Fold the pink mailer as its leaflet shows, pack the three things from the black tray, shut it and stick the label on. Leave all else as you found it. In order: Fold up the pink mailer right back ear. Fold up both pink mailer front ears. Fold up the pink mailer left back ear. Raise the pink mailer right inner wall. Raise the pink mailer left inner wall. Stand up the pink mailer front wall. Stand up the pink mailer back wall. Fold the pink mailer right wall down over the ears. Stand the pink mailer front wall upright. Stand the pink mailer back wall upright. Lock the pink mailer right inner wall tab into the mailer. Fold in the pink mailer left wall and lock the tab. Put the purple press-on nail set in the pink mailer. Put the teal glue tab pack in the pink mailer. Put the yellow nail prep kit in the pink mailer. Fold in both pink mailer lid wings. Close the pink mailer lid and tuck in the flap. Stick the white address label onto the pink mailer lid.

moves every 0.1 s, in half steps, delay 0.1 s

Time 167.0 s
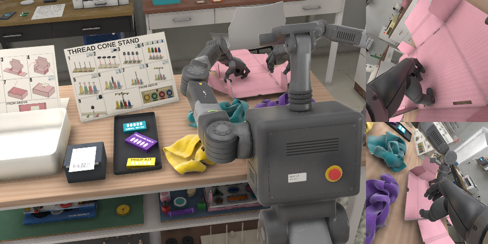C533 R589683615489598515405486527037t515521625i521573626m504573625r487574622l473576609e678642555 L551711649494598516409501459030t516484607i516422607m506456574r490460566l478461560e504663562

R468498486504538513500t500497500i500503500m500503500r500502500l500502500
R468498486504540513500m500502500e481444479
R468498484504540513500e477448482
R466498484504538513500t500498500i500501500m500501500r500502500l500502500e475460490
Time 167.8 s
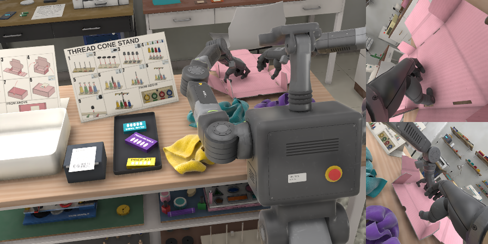C533 R577682610484595528434469569046t514516625i521578626m504578626r487578622l473580609e672627550 L551711649494598517409501459030t516484607i516422607m506456574r490460566l478461560e504664562

R459526491506540515500t501497500i500503500m500503500r500503500l500503500
R455536490504540513500i500502500
R453544492504540513500t500498500 Lt500501500
R452548494504540513500
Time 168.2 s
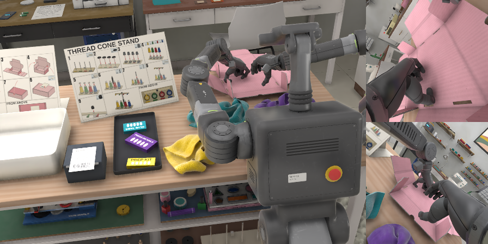C533 R568687609484592535458462582051t515514625i521580626m504580626r487581622l473583609e664632558 L551711649494598517409501459030t516484607i516422607m506456574r490460566l478461560e504663562

R454550494504538513500 Li500498503
R460544495504532513500e420518529
R474528496505522509500
hold
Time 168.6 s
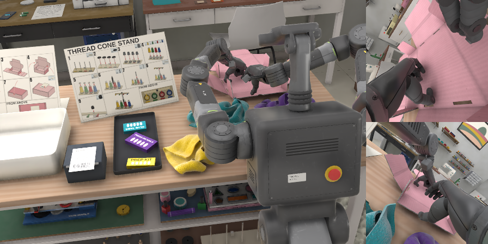C533 R560695608485590541482457588052t515513625i521580626m504581626r487581622l473583609e648636566 L551711649494598517409501459030t516484607i516422608m506456574r490460566l478461560e504663562

Lt499500500
hold
R500502498
hold
R500506500 Li500498502
R500518500 Lt501500500
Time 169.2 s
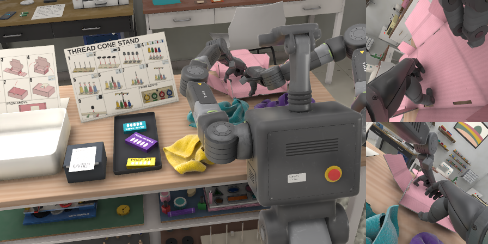C533 R559696608485589542485456588052t515513625i521580626m504581626r487581622l473583609e644637567 L551711649494598517409501459030t515484607i516422608m506456574r490460566l478461560e504664562

R498532498
R498538500
R497536504
R498524514
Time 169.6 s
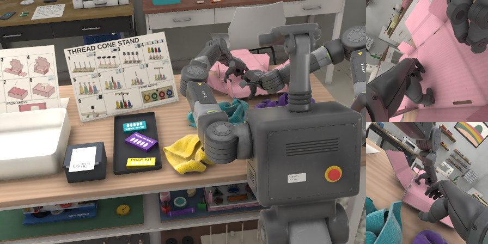C533 R559700608486589542485456588052t515513625i521580626m504581626r487581622l473583609e643640568 L551711649494598517409501459030t516484607i516422608m506456574r490460566l478461560e504664562

R497514518e496502501
R499496518502500500500
R502484514
R502478513502500500500
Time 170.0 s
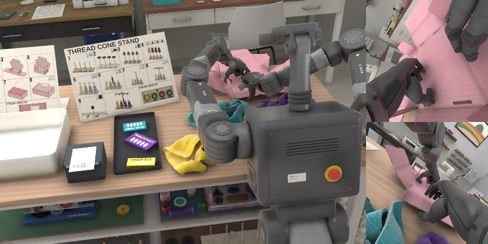C533 R559703611485589542485456588052t515513625i521580626m504581626r487581622l473583609e642641569 L551711649494598517409501459030t516484607i516422608m506456574r490460566l478461560e504663562

R501474516
R501478520500500500500t499503500
R502480525496500499500
R501486529490502498500t499506500
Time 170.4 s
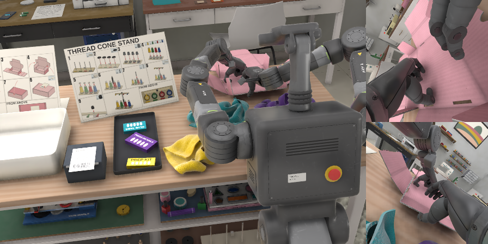C533 R559698614485589543484455588056t516509625i521580626m504581626r487581622l473583609e644640568 L551711649494598517409501459030t516484607i516422608m506456574r490460566l478461560e504663562

R501488533484502497500t499508499e499486494
R500492535478500496500t499510499e495488495
R500496536474500496500t499512499e492490497 Li500500502
R498504534468500495500t499512500
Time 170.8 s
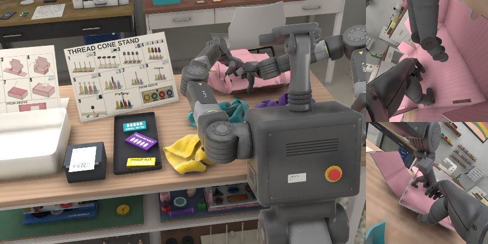C533 R559696619487593534484465592057t516508624i521580626m504581626r487581622l473583609e644638567 L551711649494598517409502459030t516484607i516421608m506456574r490460566l478461560e504664562

R497508530468500495500t498512500
R499508520478500496500
R500504510490500498500 Li500501501
Rt499509499
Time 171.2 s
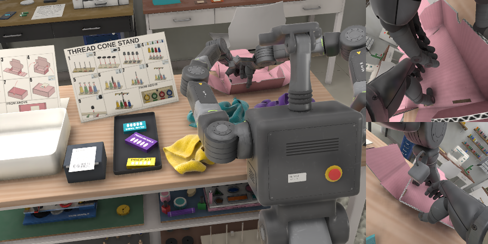C533 R558697624491598515483483597053t515513624i521580626m504581626r487581622l473583609e641638568 L551711649494598517409502459030t516484607i516421608m506456574r490460566l478461560e505663562

Rt499509499 Li500502501
Lt499500500
hold
hold
R503506505492498509500t500505500i500499500m500499500r500495500l500495500 Li501503501
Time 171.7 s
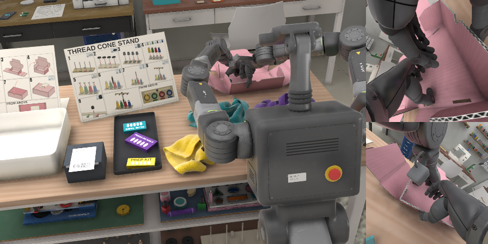C533 R558697624491599514483485597051t515514624i521580626m504581626r487581622l473583609e641639568 L551711649494598517409501459030t516484607i516421607m506456574r490460566l478461560e505663562

R505508507483496515500t501510499i500495499m500497499r500494500l500494500 Lt500501500
R507510509477498516500t502522497i499489499m500494499
R507508509476498512500t502527495i499487498m500493499
R505508507478500508500t502534490i499486497m500492498r500499500
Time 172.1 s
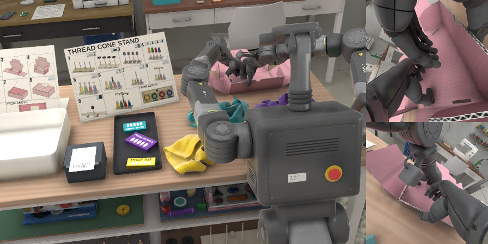C533 R559697625483598505483492598045t516517624i521575625m504578625r487576622l473578609e644642569 L551711649494598517409501459030t515484607i516422607m506456574r490460566l478461560e505663562

R503506505481500505500t502526492i500491498m500495499
R502506502481500503500t500518495i500492499m500492499r500498500l500498500
R502502502481502503500t500509498i500497500m500495500r500492500l500492500e491504503 Li500503502
R502502502481502503500t500508498m500496500r500491500l500491500 Lt501501500
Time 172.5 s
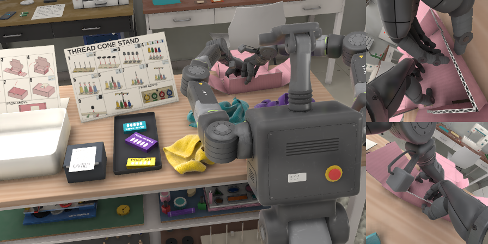C533 R559698624479597491482506598013t517537621i520561623m504569623r487574622l473577609e645645570 L551711649494598517409501459030t515484607i516422607m506456574r490460566l478461560e505663562

R504504503482502501500t500506499i500499501m500497501r500492500l500492500 Lt502501500
R502504502482500501500t500507498m500497500r500494500l500494500 Lt502500500
R502504502482500501500t500510497i500497500m500497500
R502504500482500501500t501516494i500494498m500496499
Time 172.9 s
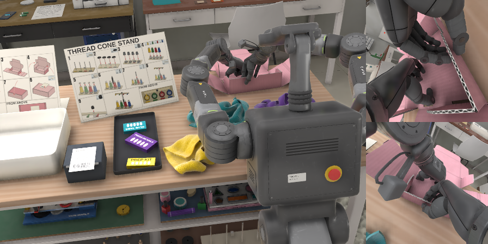C533 R559698624478595479483518597009t517538622i520559623m504564624r487565622l473567609e643646571 L551711649494598517409501459030t516484607i516423608m506456574r490460566l478461560e504663562

R502506500482502501500t500512496i500497499m500498500 Li500501501
R502506502481502503500t501519491i500494497m500497498
R502506502481502503500t502524487i500491496m500496498
R504504499479502505500
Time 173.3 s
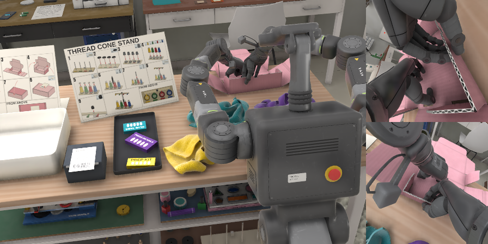C533 R559698624477591467483529594002t517541621i520555622m504561623r487563622l473565609e641649572 L551711649494598517409501459029t517484607i516423608m506456574r490460566l478461560e504663562

R505504497477504504500t503525487i500488496m500494499r500496500l500496500 Lt499500500
R503504496483502503500t503525487i500486495m500493499r500495500l499495500 Li500501501
Rt503526486i499485494m500491498r501494498
R501504494t503528485i499485494m501490498r501493497l500496500 Li500500501
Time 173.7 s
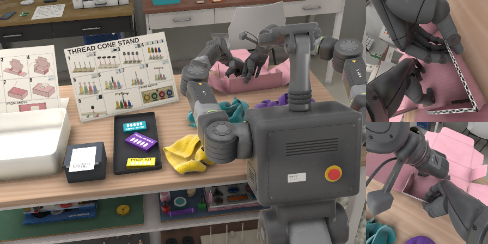C533 R559698623474586456484541590001t517542621i521555623m504560623r487561622l473562609e639652573 L551711649494598516409501459029t517484607i516423607m506456574r490460566l478461560e504663562

hold
Rt504529484r500495498
L495502495498498498500
L491474494499492492500t499501500
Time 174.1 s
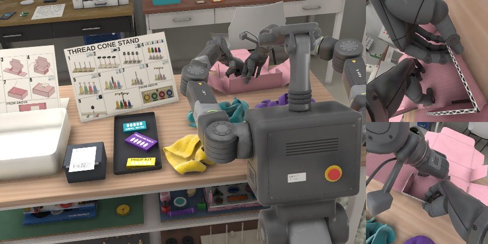C533 R559698623474586456483541590000t518541622i523554623m505559624r488560621l473558609e639652573 L551711649494598516409501459029t516484607i516423607m506456574r490460566l478461560e504663562

R500504486496502499500 L485442493500486486500
R503504472t503530483m499492496r500497499 L485414493501484482500
R503504458e519488495 L485412491497480479500t501500500i500500499e476460486
R504504454e521486493 L487424492492476478500
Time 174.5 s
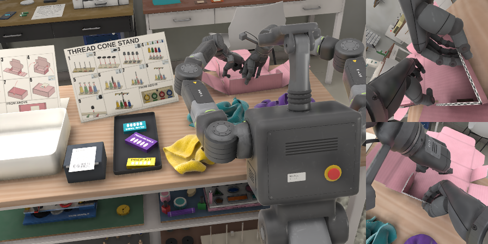C533 R559698621474586456484541590000t518541622i523554623m505558624r487559621l473558609e641651572 L549702649501599516412508452030t515484607i516423608m506456574r490460566l478461560e498660560

R504504454 L489444492485474479500
R501504456498502500500 L493466495481472481500
R501504456 L495480495479472482500
R502504454i497485493m501491496 L495486493476472484500
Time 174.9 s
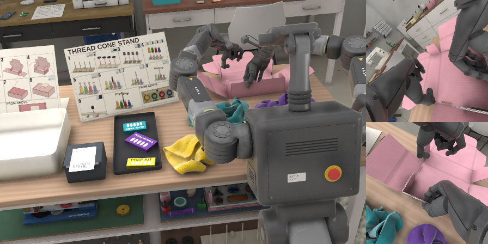C533 R560698613473586456484541590000t518541622i523554623m504558623r487559621l473558609e646648571 L548690648512599509424515437030t516484607i516423607m506456574r490460566l478461560e495654557

R504504454 L495488491476472484500
R503504456496502499500 L495488493478472484500
R502504466 L495488493478472484500
R501504480 L495488493478474484500
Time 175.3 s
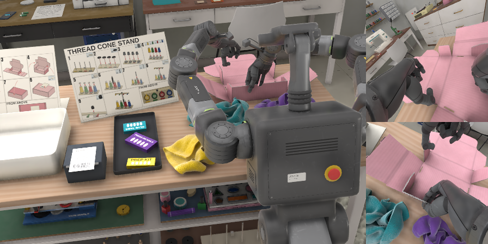C533 R560698605473586456485541590000t517541622i520554623m504558623r487559621l473558609e650647570 L547686646523597497439512422030t516484607i516423607m506456574r490460566l478461560e495652557

L495488493476474484500
L495488493476472484500
L495490491476472484500e504484499
Rm500490496r501498500 L495490491478472484500e499486496
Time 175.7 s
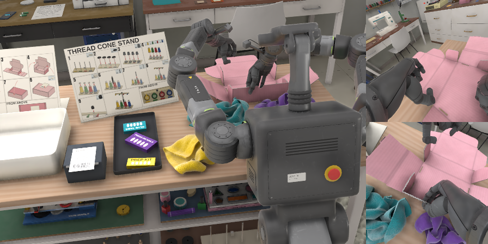C533 R560698602473586456486541590000t517541622i520554623m504558623r487559621l473558609e651646569 L546683645536593487456504410030t516484607i516423607m506456574r490460566l478461560e494651556

L495488491478472484500
L495488491478474486500
L495488491476474486500
L495490491476472484500
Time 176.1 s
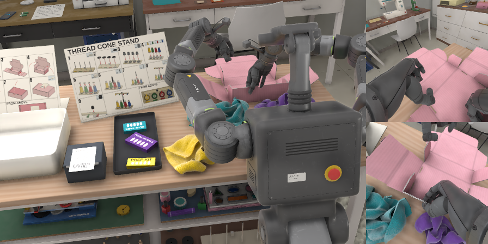C533 R560698602473586456485541590000t517541622i520554623m504558624r488559622l473558609e651646569 L546681644548586481474494404030t516484607i516423607m506456574r490460566l478461560e492649555

L495490491476472484500
L495490491478472484500
L496488489478474484500
L496488489478474484500
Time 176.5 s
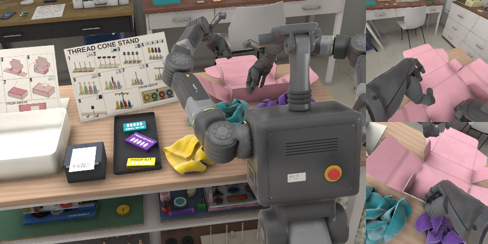C533 R560698602473586456485541590000t517541622i520554623m504558624r488559622l473558609e651646569 L545678643561576478491480402030t516484607i516423607m506456574r490460566l478461560e490647554

L496490489476474484500
L495490491476472484500e497486493
L496490489476472484500
Rt505530483m501489495 L496488489478472484500
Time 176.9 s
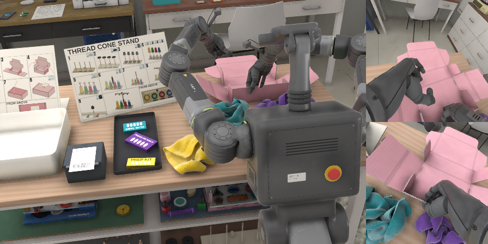C533 R560698602473586456485541590000t517541622i520554623m504558624r488559622l473558609e651646569 L545675641573565480505465407030t516484607i516423607m506456574r490460566l478461560e488646552

L497494491482478489500
hold
L503498496
L501500496500500500500
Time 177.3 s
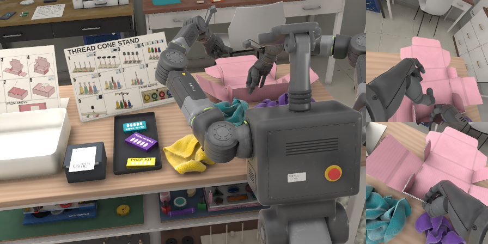C533 R560698602473586456485541590000t517541622i520554623m504558623r488559622l473558609e651646569 L544673640581557484516453413030t516484607i516423607m506456574r490460566l478461560e486644550

hold
R500506498
R500510498
R500514498
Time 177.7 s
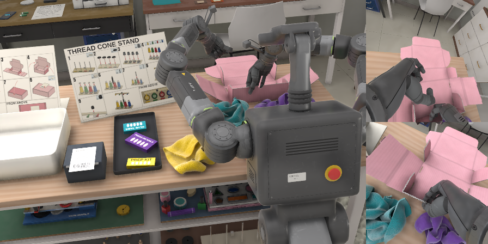C533 R560698602473586456485541590000t517541622i520554623m504558623r488559622l473558609e651646569 L544673640581557484516453413030t516484607i516423607m506456574r490460566l478461560e486643550

R500518498
R500522498
Rr499500500
R501522496t503530483i500487494m500493498r500495498
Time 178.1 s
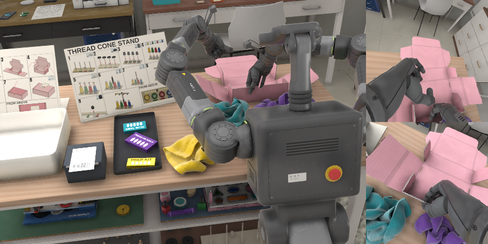C533 R560698603472586457485541590000t517540622i520553623m504557623r488558621l473558609e651647569 L544673640581557484516453413030t516484607i516423607m506456574r490460566l478461560e486644550

hold
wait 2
Lt500501501i500497501m500500501
Lt501509508i500488504m499496512r500501505l501500501
Lt501524512i501467505m498475533r498491529l501501514
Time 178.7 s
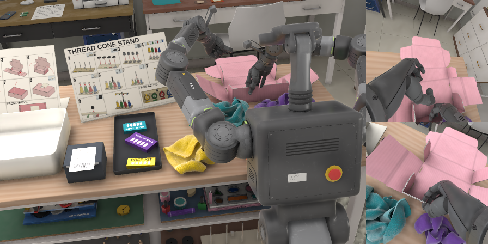C533 R560699603472586457485541590000t517540622i523552623m504557623r488557621l473558609e651647569 L544673640581557484516453413030t516484607i516422608m506456575r490460566l478461560e486644550

Lt500539507i503457501m498436538r496456547l497479540
Lt498542492i505462495m499422521r496419535l490440540
Lt496529488m500441502r498420510l490416509
Lt498515490i503492496r501454494l492436488
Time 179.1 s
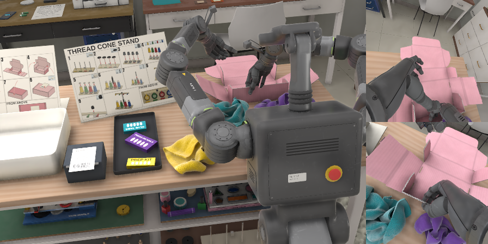C533 R560699603472586457485541590000t517540622i523552623m504557623r488557621l473558609e651647569 L544673640581557484516453413096t517521617i518379611m504401617r486422614l476443600e486644550

Lm500489495r502484493l499472483
Lt501503497r501492496l501491491
L501508504t501498501m500497499r501498500l502498498
L504522515502500500500t500493505i500502502m500501501r500500501l501499499
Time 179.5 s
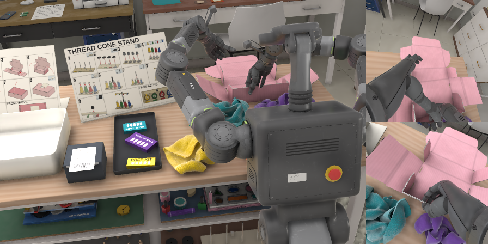C533 R560699603472586457485541590000t517540622i523552623m504557623r488557621l473558609e651647569 L544673640581557484516453413096t515536607i521371607m504371609r487373607l469379588e486644550

L506534523t500498502m500501502
L508542526t500496504i500504504m500504504r500505504l502505505
L504546523502498500500t500497503i500504504m500504504r500505504l501504504
L503556517i500505504m500505504r500505504
